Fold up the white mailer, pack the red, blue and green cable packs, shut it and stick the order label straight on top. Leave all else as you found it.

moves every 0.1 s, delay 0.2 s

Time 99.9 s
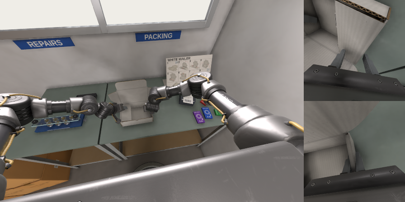C551 R492671366493588548599499516010e552579337 L441661358517583554406531483054e376571302 E490552

hold
hold
hold
hold
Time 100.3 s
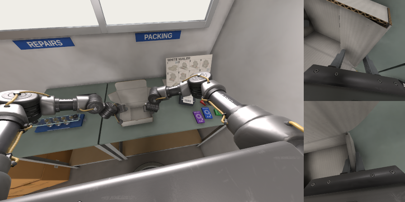C551 R492671366493588548599500516010e552579337 L441662358513583554405526483055e378571304 E490552

L498508500498500508491
L496515500496500515479
L496521500496500519500e540503522
L495522500496500517485
L496518500497500511500
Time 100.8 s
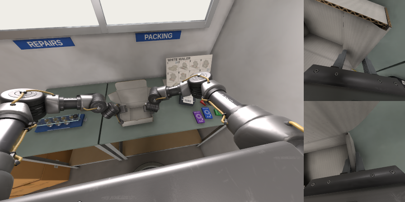C551 R492671366493588548599499516010e553579337 L440665358502586551402513483035e387571309 E490552

L497509500499500504492
L495506499
L494506499499500501490
L494506499499500502490
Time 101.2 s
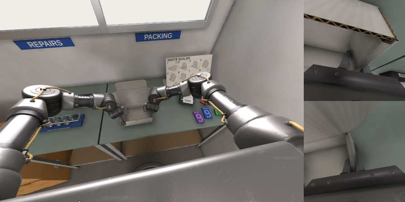C551 R492671366493588548599500516010e552579337 L438669358492586550401501483025e392573311 E490552

L494507499499500502490
L493507499499499503490
L492507499498499503490
hold
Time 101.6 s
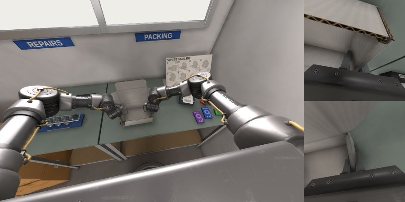C551 R492671366492588548599500516010e552579338 L438669358494586550401503483021e390573311 E490552

hold
L494508499499500503490
hold
L495507499498500503493
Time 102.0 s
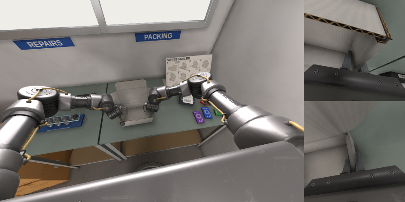C551 R492671366492588548599500516010e552579338 L437669358494586550401503483017e390572310 E490552

L497507499498499502494
L497507500499499501495
L498507500499499501495
hold
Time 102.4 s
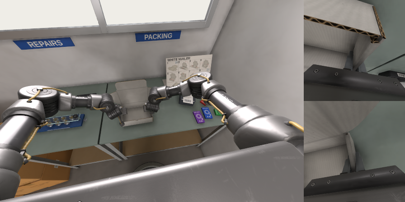C551 R492671366492588548599500516010e552579337 L436669357492586550401500483009e391572311 E490552

hold
hold
L498509500
L499512500
L500515500
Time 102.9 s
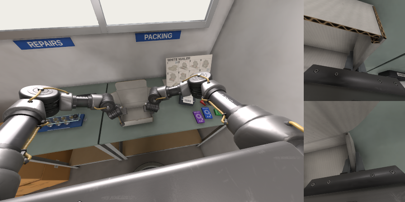C551 R492671366492588548599500516010e552579338 L436669357491586550401500483009e391573311 E490552

L500517500
L500517500
L500516500499499500510
hold
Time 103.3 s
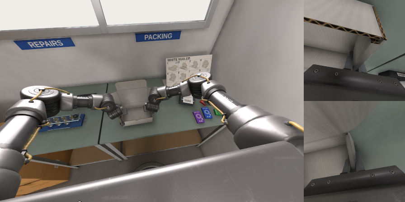C551 R492671367493588548599500516010e552579338 L437670358491586550401499483009e391573312 E490552

R499503501 L500517501
R499503501 L499515502
L499517503
L499517503504499500491
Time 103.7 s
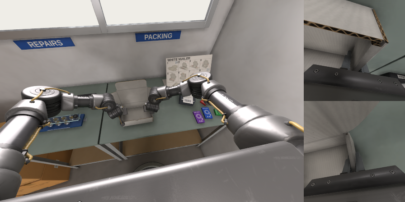C551 R492671366492588548599500516010e552579338 L437672357492588546401499483019e392573312 E490552

hold
hold
hold
hold
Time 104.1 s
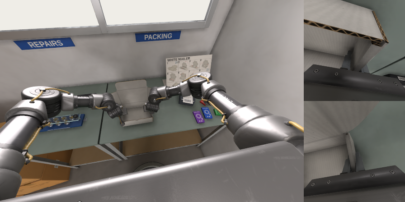C551 R492671366492588548599500516010e552579338 L437672357492589544401500483010e392574312 E490552

L499515504506500502497
hold
L499515504507500501495
hold
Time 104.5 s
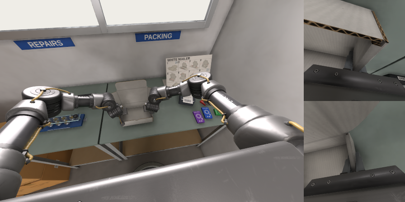C551 R492671367493588548599500516010e552579338 L437672357492589544401500483010e392574312 E490552

hold
R499502503502499501503 L499506504507500501510
R499501505502498501497 L499498504507500501497
R499500505 L499496505
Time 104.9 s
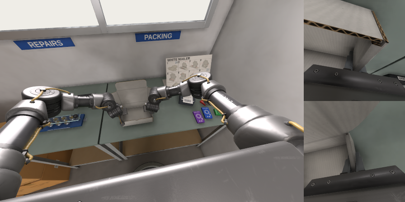C551 R492671366492588548599500516010e552579338 L437672357492589544401500483009e392574312 E490552

R499501503502499500496 L500498504505500501489
hold
R501501501 L502501501
R507501499 L508501501
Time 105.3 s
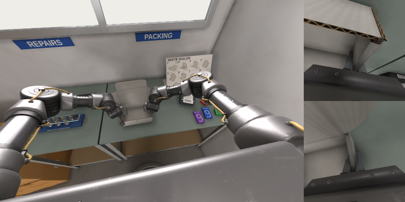C551 R492670367492587548599500517009e553579337 L437671357491588547401500483009e392573311 E490552

R515502497501501500500 L515501500502502500500
R520502496501502500500 L519502500
R520502496 L519502500502502501500
R513502498501501501500 L513502500
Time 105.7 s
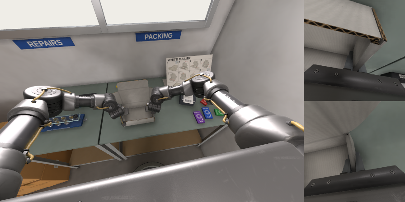C551 R497670365493587549599500516010e557579337 L441671357492587548401500485009e395574312 E490552

R505502499
R500502500501500500500
L500502500501500500500
hold
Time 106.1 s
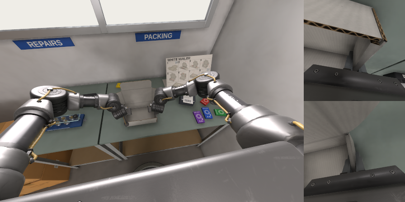C551 R500670365493587549599500515010e560579337 L444671357493587548401500486009e397575312 E490552

hold
R500500500501500500519 L500499500502500500519
R500494500501500500526 L500494500502500500526
R500476500 L500476501e497482504
R501456500501500501515 L499457501501501500528
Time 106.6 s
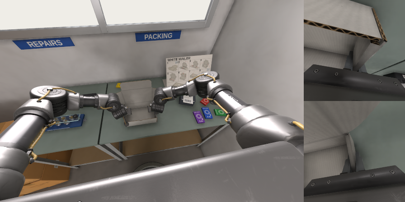C551 R500670364493587548599499515019e560578337 L444670356493587549401500485009e397574312 E490552

R508448496 L496450499500505501500
R518453491500500500504e514466507 L491454498498509502500
R532468488499503500500e520466505 L488464498497514502500
R545483490498506500504e530473501 L487475499497517502500
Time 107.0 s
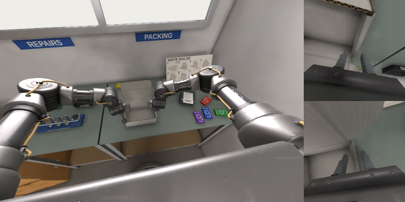C551 R502654363492587549599500515045e564567340 L443655356494587550401499490039e392561313 E490552

R552494498497510501500e541486496 L487482498497519502500
R555498508495513502503e548491492 L487484499497519502500
R555501514495515502500 L487485498497519502500
R554501516495515502504 L487487498497519502500
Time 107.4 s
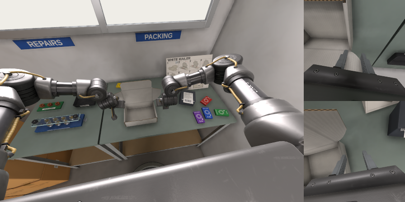C551 R520647361496588548600501505052e580559339 L438644356503589546401496514039e381552309 E490552

R554501516495515502500 L486486498497519502500
R553500516495515502503 L486487498497519502500
R554501516495515501500 L486486498497519502500
R554501515495515501504 L487487498497519502500
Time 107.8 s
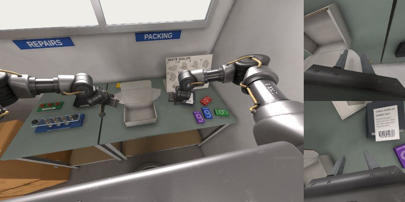C551 R542647367503591541599504484059e598557333 L433638355512591540409494540039e372547303 E490552

R554501516495515502500e529494484 L487486498497519502500
R553500516495515502504e526494485 L486486498497519503500
R554500516495515502500e520495487 L486486498497519503500
R554501515495515502503e518497488 L487487498496518502500
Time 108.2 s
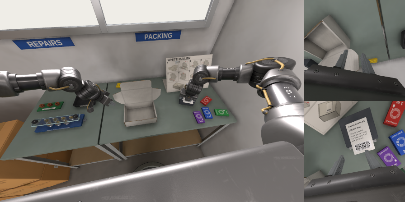C551 R564648373508594533593505463067e609556326 L427633354519593532423494563039e367542299 E490552

R554500516495516502500 L487486499496518502500
R554501516495515501504 L487486498497519502500
R553501516495515501500 L486486498497519502500
R553501516495515502504 L486487498497519502500
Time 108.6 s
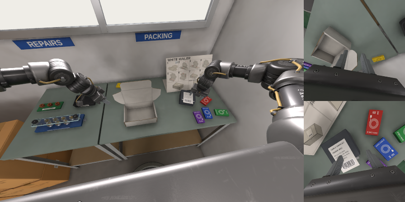C551 R587648379512596524582504443074e615555322 L422627354523595522442495581039e365537297 E490552

R552503516496515502500 L487487498497519503500e505483501
R549510515496514501504 L487486498497519503500e507481502
R535526510497510500500 L487486498497519503500
R520539506498506500500 L488487498497517502500
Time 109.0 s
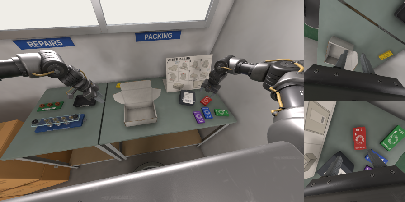C551 R608649385513598514568502427082e614557323 L416621353525596512466497594039e367530297 E490552

R508532502 L492492499498511501500
L496497500
hold
hold
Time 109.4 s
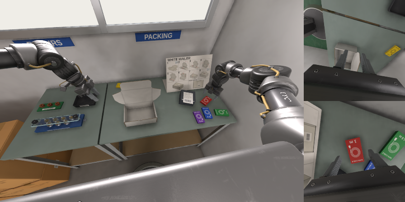C551 R616661387513599510563500422082e608564325 L412617352524597504486500599039e369526297 E490552

hold
hold
R500519501500500500497
R499535501
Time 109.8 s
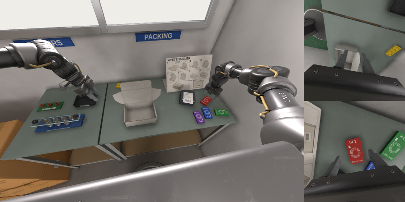C551 R616661387514599511563500422082e608564326 L412617353524597504486500599039e369526297 E490552

R499538501501500500497
R500526501 L500500500
R501514500501500500497
hold
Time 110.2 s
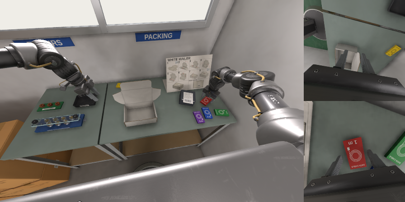C551 R616672388513599511563500422076e602573327 L412617352524597504486500599039e369526297 E490552

R500500500500500500497
hold
R500500500500500500497
hold
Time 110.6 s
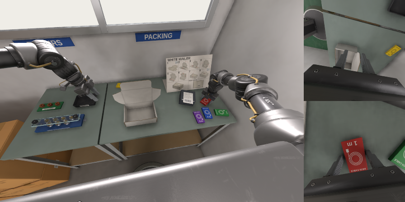C551 R616675388513599511563500422070e600575328 L412617353524597504486500599039e369526297 E490552

R500499500500500500497
hold
R500500500500500500497
hold
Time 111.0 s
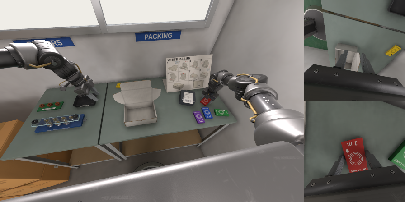C551 R616675388513599511563500422064e600575327 L412617352524597504486500599039e369526297 E490552

R500500500500500500497
hold
R500499500500500500497
hold
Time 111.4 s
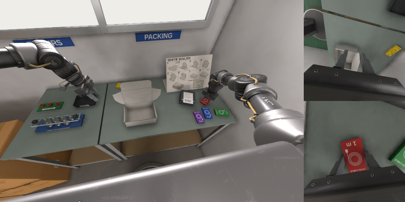C551 R616675388513599511563500422058e600575327 L412617352524597504486500599039e369526297 E490552

R500500499500500500497
hold
hold
R500500500500500500497
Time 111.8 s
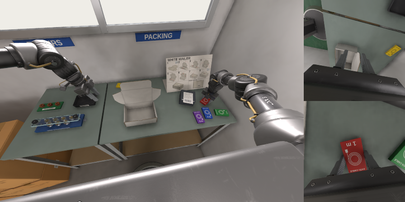C551 R616675388513599511563500422055e601575327 L412617352524597504486500599039e369526297 E490552

hold
hold
R500477500
R499454500
R497441499500498500500e528456493
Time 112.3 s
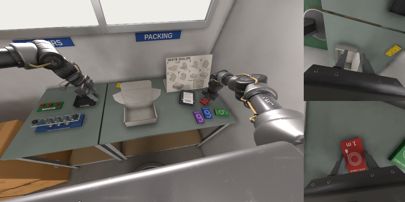C551 R616672388513599511563500422055e602573327 L412617352524597504486500599039e369526297 E490552

R491445495499495500500e522460493
R480461490498489500500
R469479487497484500500
R462492484497481500500
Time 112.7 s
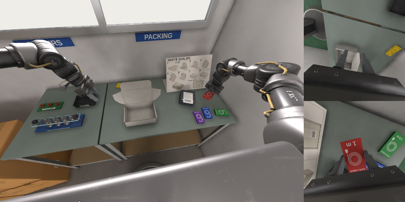C551 R612651386513599512568500427055e612557324 L412617353524597504486500599039e369526297 E490552

R461497484497480501500
R462499483498480501500
R462499483498479501500
R462499483499479501500
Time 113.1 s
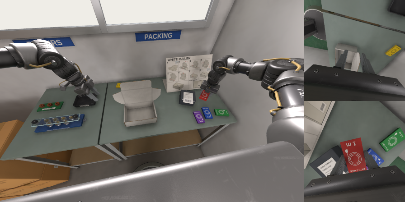C551 R597649380509599511585498448055e614554323 L412617352524597504486500599039e369526297 E490552

R462499484499480501500
R462499484498480501500e494496504
R462499484498480501500e490496508
R462499484498480501500e489497508
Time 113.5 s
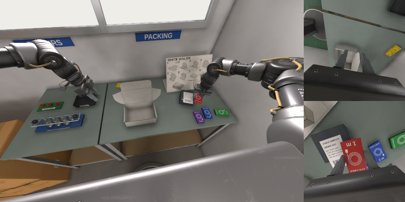C551 R581649374505599511597498475055e613554324 L412617352524597504486500599039e369526297 E490552

R462499483498480501500e488499508
R462498484499480501500
R463500483499480501500
R463499484499480501500
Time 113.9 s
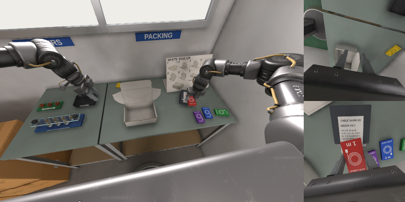C551 R566648367501599510600499503055e608553327 L412617353524597504486500599039e369526297 E490552

R463498485498480501500
R462499484498480501500
R461499483498480501500
R462499483499480501500
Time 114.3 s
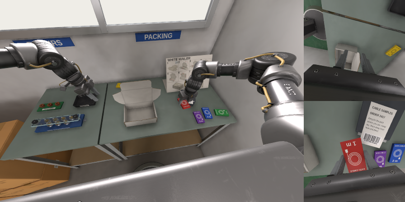C551 R550648361497600508595500532055e601553331 L412617352524597504486500599039e369527297 E490552

R462498484499480501500e475496511
R463499484499480500500
R462498484499480500500
R463499484498480501500
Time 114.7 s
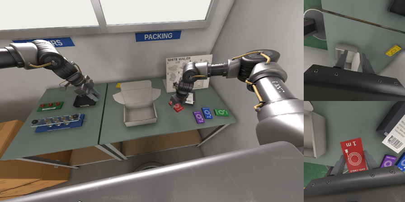C551 R534648355494600505582502557055e591553336 L412617353524597504486500599039e369527297 E490552

R463499484498480501500
R463499486499480502500
R462499488501480502500
R462500492501480502500
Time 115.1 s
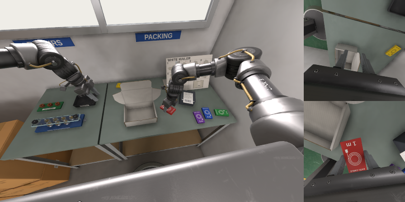C551 R519648348492600501562504578055e579553340 L412617352524597504486500599039e369527297 E490552

R460501496501480502500
R460501500501480503500
R459502503502480503500
R460502505502480503500
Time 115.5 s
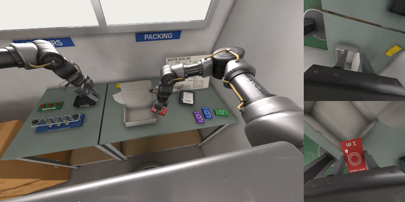C551 R503648347489599500538504593055e566554342 L412617352524597504486500599039e369527297 E490552

R459502505502480503500e464498500
R459501505502480503500
R460501505502480503500
R460502505502481503500
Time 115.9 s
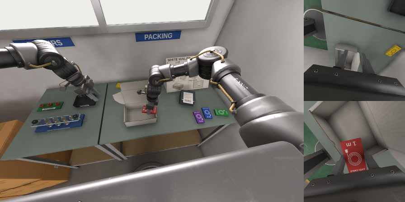C551 R486649349485599499510502599055e551553342 L412617352524597504486500599039e369526297 E490552

R462502504501482502500
R476501503501488501500
hold
hold
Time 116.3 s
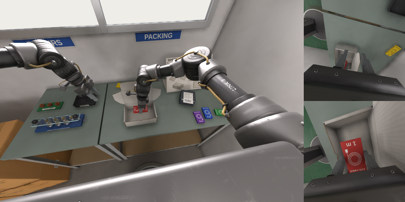C551 R472649351483599497486501599055e538554340 L412617352524597504486500599039e369526297 E490552

hold
hold
hold
R499522500
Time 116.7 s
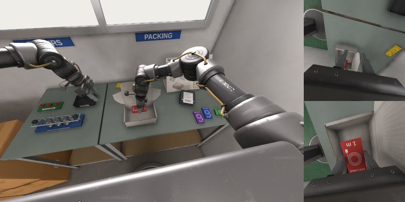C551 R472649351483598497485500599055e537554340 L412617352524597504486500599039e368526297 E490552

R499543500
R501553500
R501546502
R501536500
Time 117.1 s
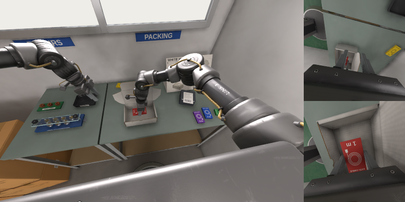C551 R472663351483599497485501599055e535563338 L412617352524597504486500599039e369526297 E490552

R500523499
R500511499
hold
hold
